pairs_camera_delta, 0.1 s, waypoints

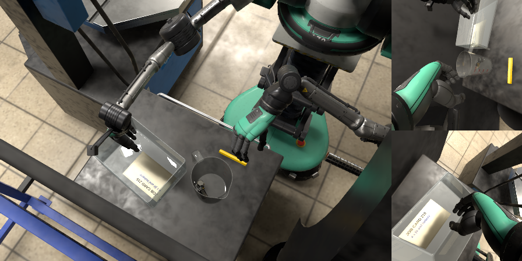R -198 50 1047, 44 54 72, -70 -29 65, 22, tips 15 28 125, 21 65 125, 4 66 126, -13 66 121, -28 67 109. L 148 51 905, 18 77 61, 96 -28 7, 36, tips 15 -21 124, 21 -72 125, 4 -72 126, -12 -72 121, -28 -74 109. Camera 1826, -3 -39 -92

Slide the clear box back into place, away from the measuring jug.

R: position x=+5 y=-17 z=-40 rotation rx=-0.4 ry=-5.6 rz=-4.2 grip=+2 thumb thumb_x=+0 thumb_y=-2 thumb_z=+0 index index_x=+0 index_y=+2 index_z=+0 middle middle_x=+0 middle_y=+0 middle_z=+0 ring ring_x=+0 ring_y=+2 ring_z=+0 little little_x=+0 little_y=+2 little_z=+0 | L: position x=+53 y=-15 z=-22 rotation rx=+0.1 ry=+2.9 rz=+4.8 grip=+1 thumb thumb_x=+0 thumb_y=+0 thumb_z=+0 index index_x=+0 index_y=-1 index_z=+0 middle middle_x=-1 middle_y=+1 middle_z=+0 ring ring_x=+0 ring_y=+1 ring_z=+0 little little_x=+0 little_y=+0 little_z=+0
